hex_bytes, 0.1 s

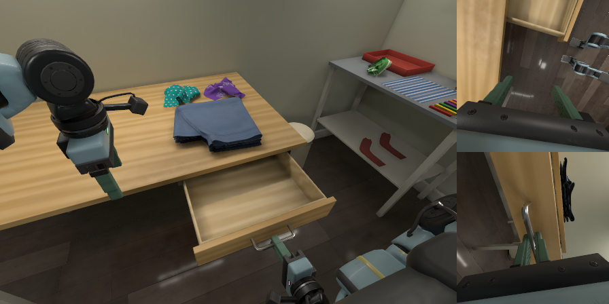R 132 577 248, -31 25 92, -9 -97 23, 10. L -225 316 266, 0 100 -1, 38 -1 -93, 77. Base. Head -20 43. Camera 1286, 0 68 73, 100 0 0

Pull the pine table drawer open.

7FD7EF7C0800800800FFF8008008008008008004BC800800800800800
